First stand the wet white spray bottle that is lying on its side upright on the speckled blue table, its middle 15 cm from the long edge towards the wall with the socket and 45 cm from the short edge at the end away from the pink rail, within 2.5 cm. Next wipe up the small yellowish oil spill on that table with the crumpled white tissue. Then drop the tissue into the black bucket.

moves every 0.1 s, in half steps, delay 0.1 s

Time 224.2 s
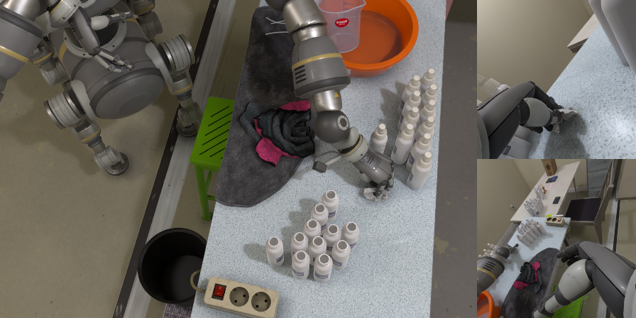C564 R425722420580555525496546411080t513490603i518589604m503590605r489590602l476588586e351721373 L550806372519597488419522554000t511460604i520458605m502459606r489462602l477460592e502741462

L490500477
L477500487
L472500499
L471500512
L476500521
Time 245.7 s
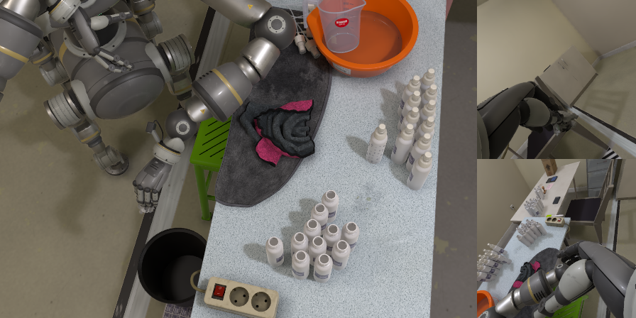C564 R425722420580555525496546411080t513490603i518589604m503590605r489590602l476588586e351721373 L414812374474588460549548573000t510459604i519459605m501458606r489462602l477460592e496769458

hold
hold
hold
hold
hold
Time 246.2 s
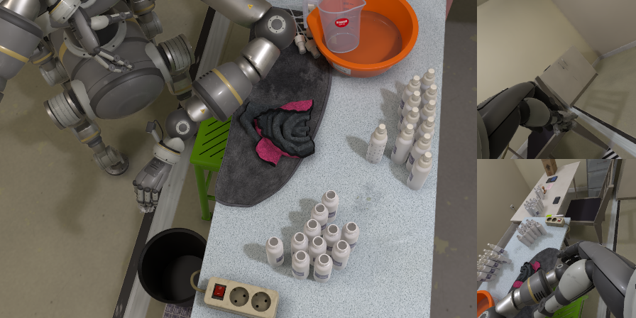C564 R425722420580555525496546411080t513490603i518589604m503590605r489590602l476588586e351721373 L414812374473588460549548573000t510459604i519459605m501458606r489462602l477460592e496769458

hold
hold
hold
Lt504483492i497510495m503506497r500498500l499498500
Lt503502499i499496500m501494499r499488502l497487502
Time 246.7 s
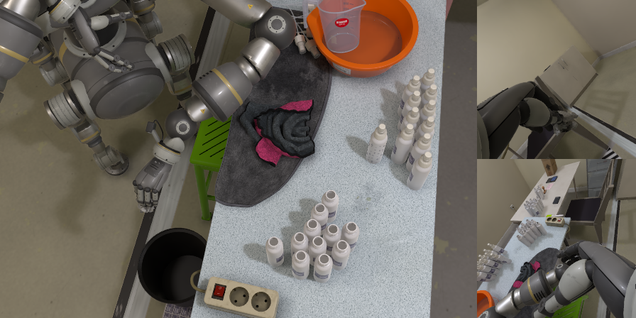C564 R425722420580555525496546411080t513490603i518589604m503590605r489590602l476588586e351721373 L414812374473588460549548573000t510459604i519459605m501458606r489462602l477460592e496769458

Lt502522501i499478501m501479500r499477501l498476501
Lt502530502i500476501m500478500r499471500l500476500
Lt502533500i499475499m501483499r501481499
Lt500517499i499488499m501489499r502490498l501491499
Lt500506499l502494499
